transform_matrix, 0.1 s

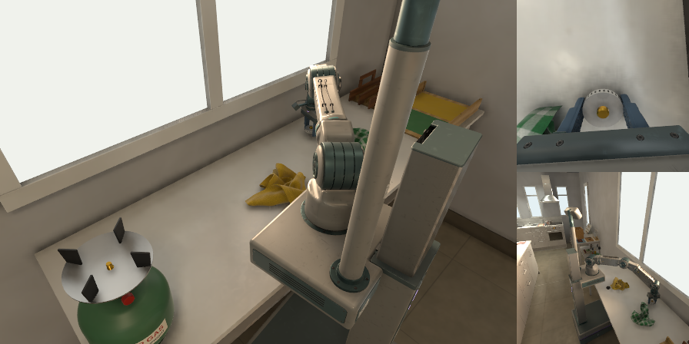R 476 -559 802, 0 -1 -100, 93 -38 0, 53. Base. Camera -226 645 1650, 51 -60 -62, -77 -64 -1
matrix: 0.377 0.926 0.000 0.476 0.926 -0.377 -0.012 -0.559 -0.011 0.004 -1.000 0.802; gripper: 0.053
base: 0.000 0.000 0.000

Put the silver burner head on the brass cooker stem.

matrix: 0.344 0.939 0.000 0.477 0.939 -0.344 -0.012 -0.553 -0.011 0.004 -1.000 0.821; gripper: 0.040
